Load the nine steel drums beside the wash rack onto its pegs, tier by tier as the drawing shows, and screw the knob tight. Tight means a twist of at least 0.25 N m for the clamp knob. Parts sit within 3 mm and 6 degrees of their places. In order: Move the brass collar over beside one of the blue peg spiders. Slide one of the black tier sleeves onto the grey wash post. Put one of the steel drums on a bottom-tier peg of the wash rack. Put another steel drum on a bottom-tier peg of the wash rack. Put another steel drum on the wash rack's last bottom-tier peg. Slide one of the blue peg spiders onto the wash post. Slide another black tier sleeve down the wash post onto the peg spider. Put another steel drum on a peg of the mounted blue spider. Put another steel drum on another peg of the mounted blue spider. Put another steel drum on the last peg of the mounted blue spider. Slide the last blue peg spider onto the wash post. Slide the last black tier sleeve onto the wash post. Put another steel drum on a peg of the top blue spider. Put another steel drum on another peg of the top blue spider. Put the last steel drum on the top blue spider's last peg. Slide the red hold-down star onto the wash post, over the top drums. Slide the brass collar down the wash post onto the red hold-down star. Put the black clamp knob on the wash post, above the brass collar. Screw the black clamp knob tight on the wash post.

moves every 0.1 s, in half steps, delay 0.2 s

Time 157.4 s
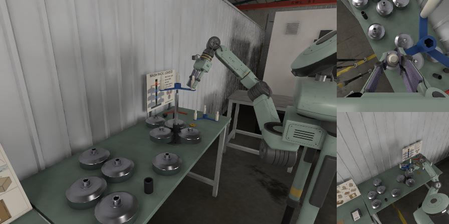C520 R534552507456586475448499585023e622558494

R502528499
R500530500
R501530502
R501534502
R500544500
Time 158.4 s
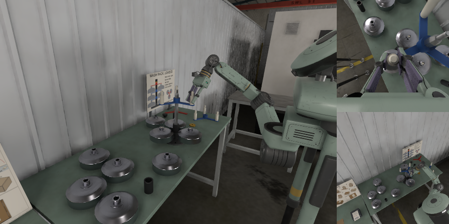C520 R534574507455585473446498584023e631574499

R501572502
R500576500
R500570500e520540501
R500568500e519536499
R500550500
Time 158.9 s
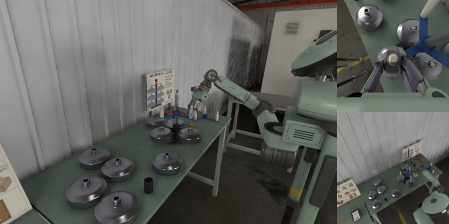C520 R534597507455585473446498584023e637587501

R500536500
R500522500
R500516500
R500506500
hold
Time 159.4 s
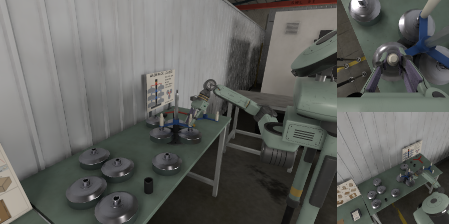C520 R534608507455585473446498584023e640594501

hold
R500502500500500500519
hold
hold
hold
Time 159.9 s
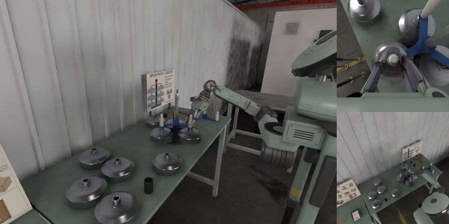C520 R533609507454585473446497584025e640595500

hold
hold
R501498502
R504488502
R509472506
R517446510
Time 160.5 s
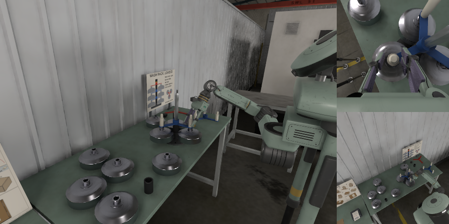C520 R534609507454585473446497584042e640595500

R522428514499500498514
R518430524498504501500
R511444538497510502500
R496468565496520505500
R482488592496528508500
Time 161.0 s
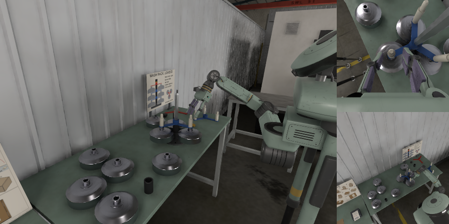C520 R538595510454585473447498585049e640588500

R476500611495536511500
R474502622496542512500
R471508626496544512500
R470516624497542514500
R470526627500544514500
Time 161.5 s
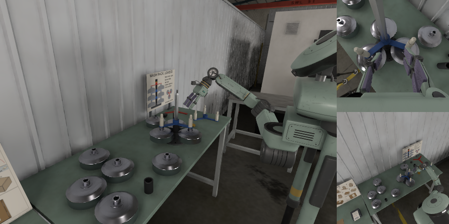C520 R533591538441579485474499597056e635586501

R472534623502546513500
R474540619502544513500
R476548618502544513500
R475556616505544514500
R476558611505544514500
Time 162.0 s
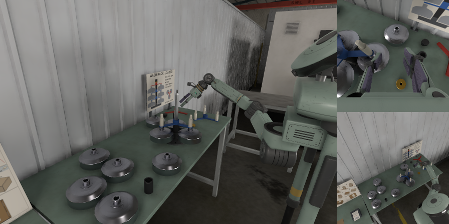C520 R526599570431571509513500599056e626589503

R476558608506542513500
R478554597507538510500
R484552573506528508500
R490548546504518507500
R495544525504512502500
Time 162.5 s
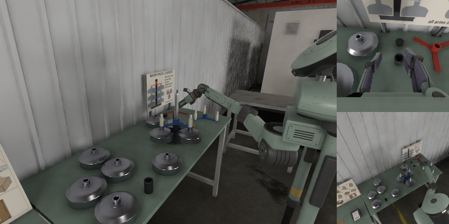C520 R520612595431564533544501590056e616595505

R497534509
R498518501
hold
hold
hold
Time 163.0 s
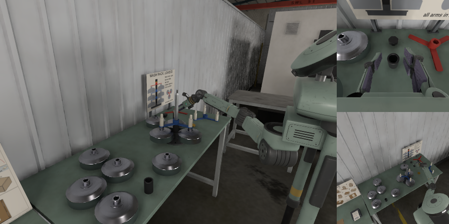C520 R519621602433562541552500585056e613600505

hold
R495506503
R490512507
R485522510
R482528512
R485534510
R492538506
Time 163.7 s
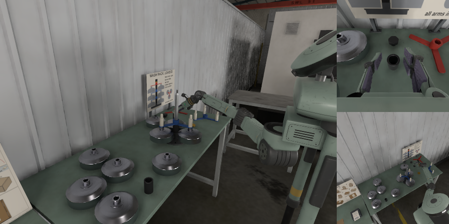C520 R518623603433562541552500585056e610601506

R499540503
R500538500
R500530500
R500522500
R500508500
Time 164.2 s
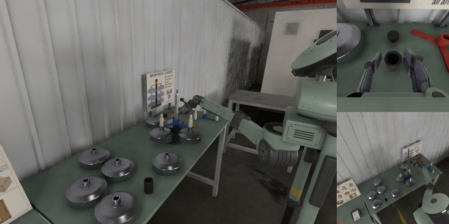C520 R515632604433562541552500585056e607606505

R500502500500500500468
hold
hold
hold
hold
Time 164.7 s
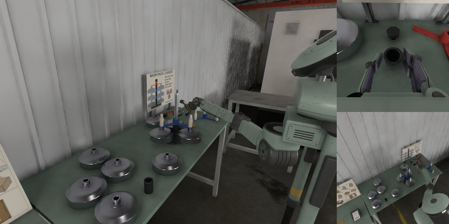C520 R515636604433562541552500585050e607607505

hold
hold
hold
R500498500
R500486500
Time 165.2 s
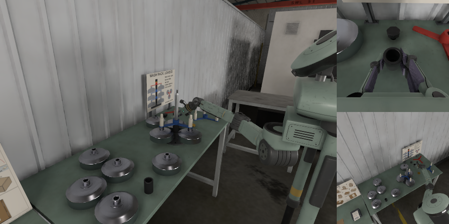C520 R515636604433562541552500585036e607607505

R499470496
R499444484500498500500
R500422468500494500500
R499408445498488501500
R497406425498482501500
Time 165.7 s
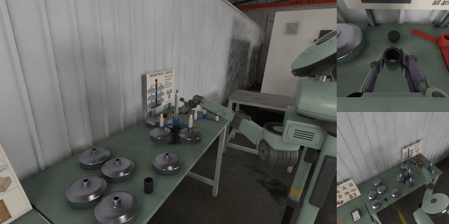C520 R515632604433562541552500585036e609604505

R496408416500480500500
R497406413500480500500
R497406413498480501500
R498406412497480499500
R497406413497480499500
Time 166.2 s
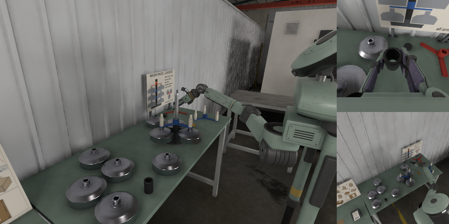C520 R514606584427561531540500592036e621594505

R497404413500480500500
R496404411500478500500
R497404410500478500500
R497406413498480501500
R498406415498482501500
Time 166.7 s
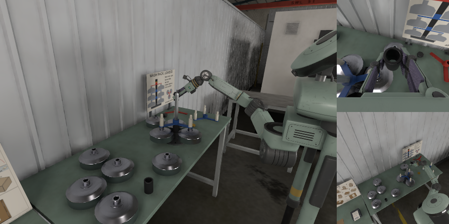C520 R514581561423561518523500597036e626583502

R496408416500480500500
R496416418500482500500
R497440427500486500500
R499462433500492500500
R497484439498496501500
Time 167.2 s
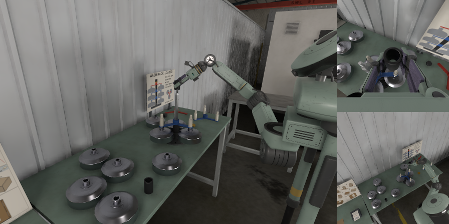C520 R513559541421561506508499600036e625572499

R497496442
R498502451
R499502467
R499502481
hold
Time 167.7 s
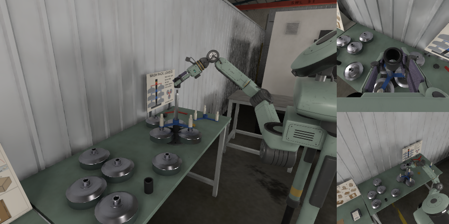C520 R513552523421561502503500600036e629569498

hold
hold
hold
R500508500502500499500
R497518499
R497526499502500499500
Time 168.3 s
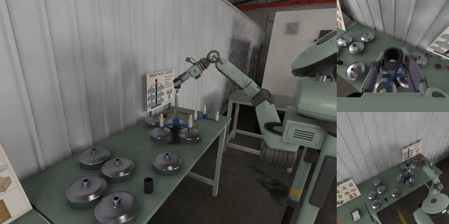C520 R512552521421561502503500600036e630569498

R500530500
R502532499
R501534502
R500538500
R500540500
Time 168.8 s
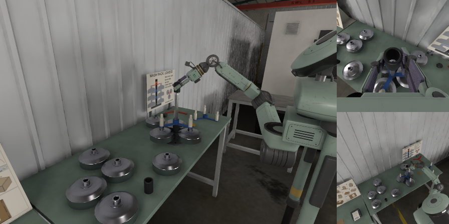C520 R512559520421562503503499600036e632573498

R500550500
R500564500
R501572502
R502574499
R502578499
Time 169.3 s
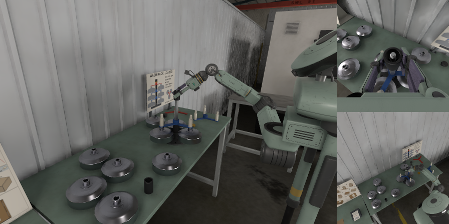C520 R512572521421562503503499600036e636580499

R500576500
R500574500
R503568501
R503552501
R500538500
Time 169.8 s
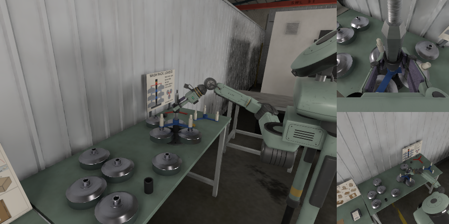C520 R512592520421562503503499600036e641592500

R500526500
R500520500
R500510500
hold
hold
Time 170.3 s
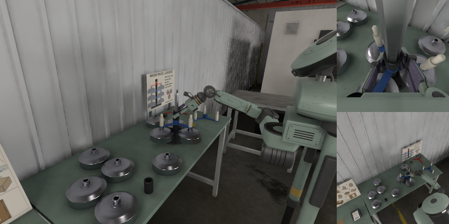C520 R512602520421562503503499600036e643597500

R500502500499500498520
hold
hold
hold
hold
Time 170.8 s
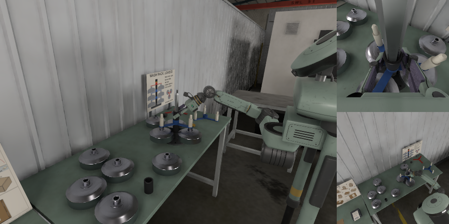C520 R512603520422562502503499600044e643597500

hold
R507496500
R516488499
R533474499
R550458500
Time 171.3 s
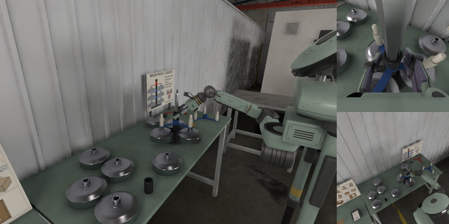C520 R513602520422562502503499600056e643597500

R555456489501496497492
R547462473500490493500
R527478450500482486500
R508492422502474477500
R496500394503464469500
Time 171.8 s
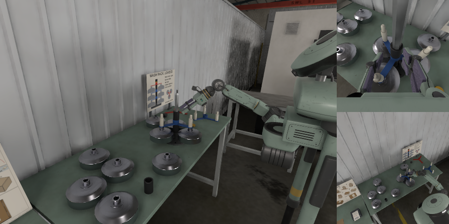C520 R525592517424565499498499600048e650594496

R490504381505458465500
R485508377509456463500
R477516373512454461500
R467524383515452461500
R454530386519452463500
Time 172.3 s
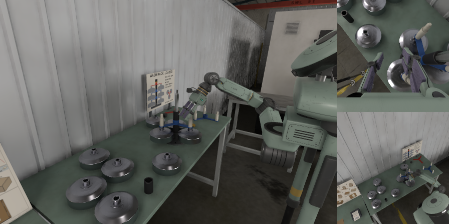C520 R524593491446582483468499595048e639581499

R446538394523454465500
R437542400525454469500e342474491
R435544411525458473500e342486481
R436544420525460476500
R448540434522468483500
